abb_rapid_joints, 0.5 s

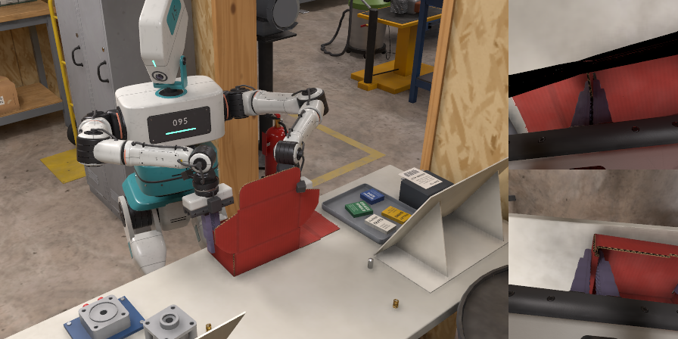R joints 105 13 -100 74 100 -83 -131, 545 -41 853, 13 2 -99, -18 98 0, 9. L joints 106 30 -106 77 101 -81 50, 566 181 836, 10 0 -99, 9 -100 1, 2. Torso joints 213. Base. Camera 1782 -431 1812, -81 33 -49, 39 92 -2
T_ROB_R: MoveAbsJ [104.8,13.2,-100.2,74.0,100.2,-83.0,-131.0], vmax, fine, tool0;
T_ROB_R: g_MoveTo 9.1;
T_ROB_L: MoveAbsJ [105.9,29.8,-106.4,77.1,101.5,-81.3,50.1], vmax, fine, tool0;
T_ROB_L: g_MoveTo 2.0;
Set_torso [213.3];
Set_base [0.0,0.0,0.0];

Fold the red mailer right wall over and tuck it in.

T_ROB_R: MoveAbsJ [102.5,12.4,-101.4,72.6,99.7,-81.8,-131.6], vmax, fine, tool0;
T_ROB_R: g_MoveTo 7.5;
T_ROB_L: MoveAbsJ [104.2,30.1,-107.3,77.6,100.6,-79.7,49.9], vmax, fine, tool0;
T_ROB_L: g_MoveTo 0.0;
Set_torso [210.3];
Set_base [0.0,0.1,0.0];
